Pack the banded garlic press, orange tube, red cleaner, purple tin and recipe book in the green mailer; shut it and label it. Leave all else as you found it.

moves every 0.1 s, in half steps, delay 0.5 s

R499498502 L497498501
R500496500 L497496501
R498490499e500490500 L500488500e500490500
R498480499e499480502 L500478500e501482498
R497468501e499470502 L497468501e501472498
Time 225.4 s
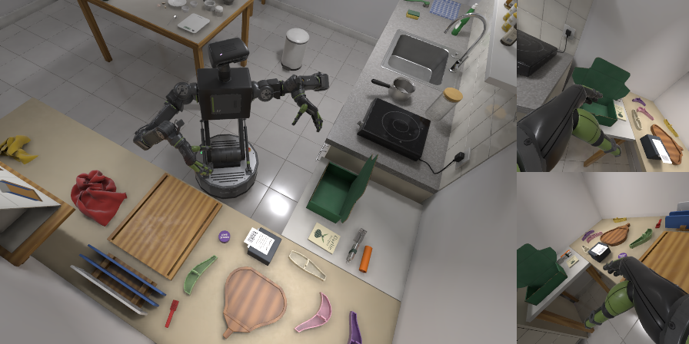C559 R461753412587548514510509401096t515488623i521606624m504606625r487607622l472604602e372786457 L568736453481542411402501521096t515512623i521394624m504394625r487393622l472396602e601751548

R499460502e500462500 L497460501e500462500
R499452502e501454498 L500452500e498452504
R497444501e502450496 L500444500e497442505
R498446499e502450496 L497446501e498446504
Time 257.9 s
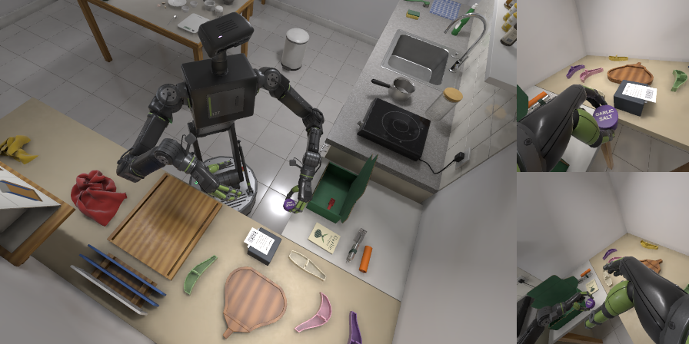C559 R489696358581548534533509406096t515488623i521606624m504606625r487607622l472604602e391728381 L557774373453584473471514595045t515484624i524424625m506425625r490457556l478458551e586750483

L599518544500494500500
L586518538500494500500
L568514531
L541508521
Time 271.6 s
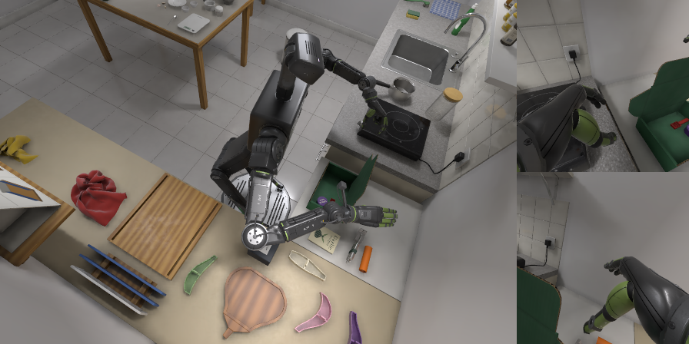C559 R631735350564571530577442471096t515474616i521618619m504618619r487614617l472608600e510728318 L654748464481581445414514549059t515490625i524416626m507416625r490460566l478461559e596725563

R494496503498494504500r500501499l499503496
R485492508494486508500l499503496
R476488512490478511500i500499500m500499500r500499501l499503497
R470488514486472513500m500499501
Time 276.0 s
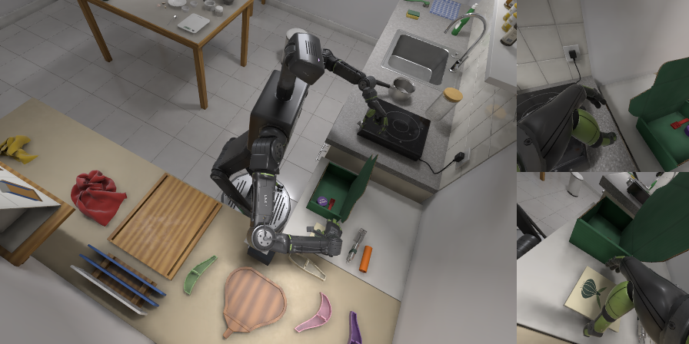C559 R596800346496600504552498586096t515479618i521615619m504615620r488616617l472613596e516734320 L654748464481581445414514549059t515490625i524416626m507416625r490460566l478461559e596725563

R496508498t500501500i500488502m499487503r500492501l501493504
Rt500497498i500490501m499487502
Ri500501500r500495500l500495503
Rr500496500
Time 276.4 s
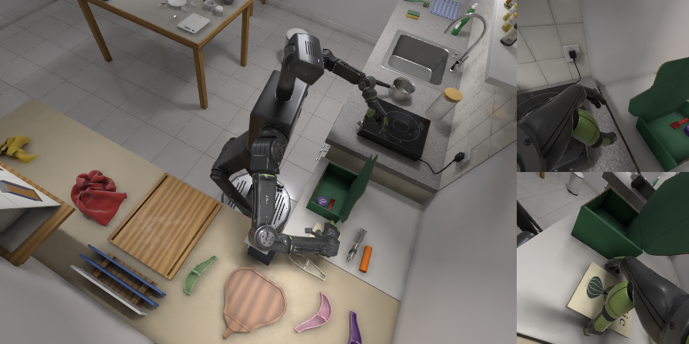C559 R597807347497600505551497586096t515483621i521608623m505613622r488606621l472605602e518737321 L654748465481581445414514549059t515490625i524416626m507416625r490460566l478461559e596725563

hold
Rm499491502r500499500l500498501
R493506496i500501500
R493498496t500507502i500497501m499501500r500506500l500505498
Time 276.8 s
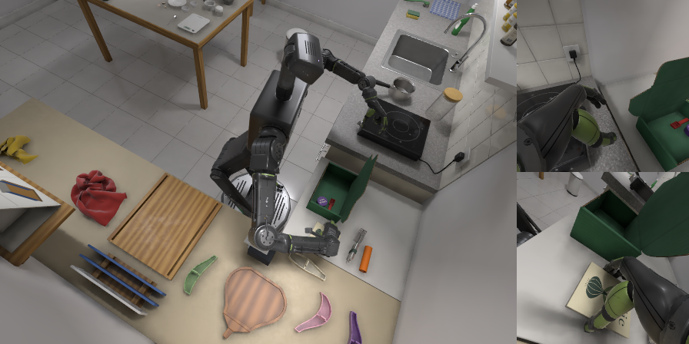C559 R597807348498600506551496586096t515482620i521599625m505608623r488598622l472598605e518738321 L654748465481581444414514549059t515490625i524416626m507416625r490460566l478461559e596725563

R494496495t500522505i500489503m500497501
R496496495t501537505i500480504m500493501r500504500
R494480495t501538503i499478504m500490502r500497501
R488456489t501538502i499474503m500489502r500494501l500499500
R476432481t502539502i499472502
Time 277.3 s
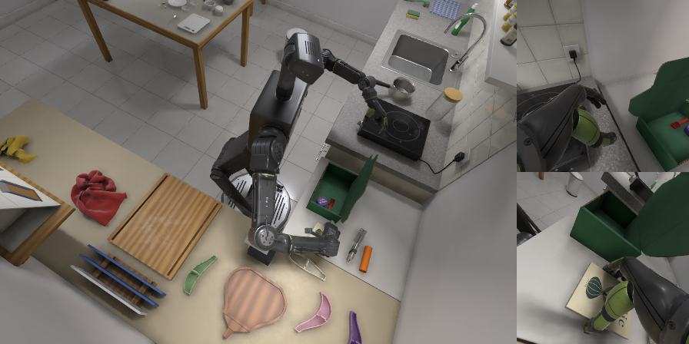C559 R597807348498600506551496586096t515482620i521603625m504607623r488597621l472596607e518737321 L654748465481581444414514549059t515490625i524416626m507416625r490460566l478461559e596725563

R457422473
R450424497502498501500r500495501
R454432541504496502500
R464440578504496502500
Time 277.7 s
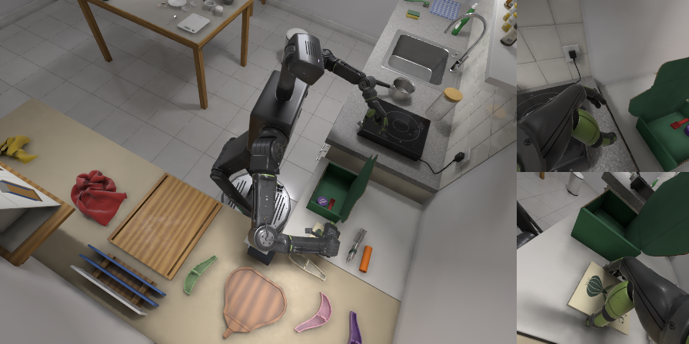C559 R596804346497600505552498586095t515491623i521602625m504601625r488601622l472600605e516735320 L654748464481581445414514549059t515490625i524416626m507416625r490460566l478461559e596725563

R475448593504496502500
R489454600504496502500
R503460603503496499500
R516468603503496499500
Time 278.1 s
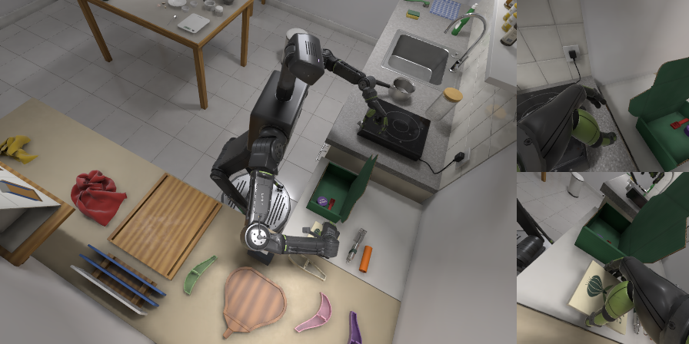C559 R588789344496600505551498586095t515490623i521600625m504601625r488600622l473595607e507723317 L654748464481581445414514549059t515490625i524416626m507416625r490460566l478461559e596725563

R529478601e566550507
R542486601500498500500e589558515
R554494596e603560524
R560502592498498499500
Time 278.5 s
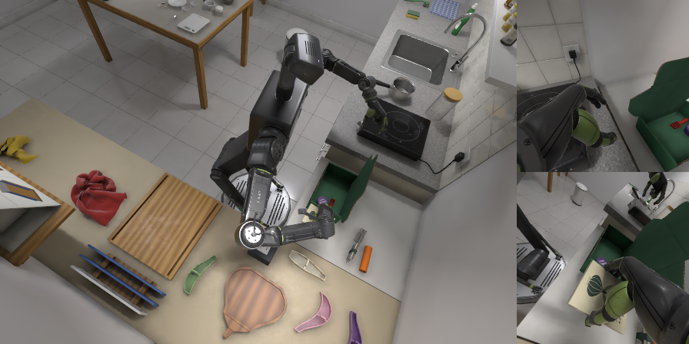C559 R583779362495600506548497587095t516490623i521600625m504601625r488600622l473595607e506721317 L654748465481581445414514549059t515490625i524416626m507416625r490460566l478461559e596725563

R566510586498500499500
R569516581496502498500
R569522576496502498500t501538502m500494501
R563522566496502498500
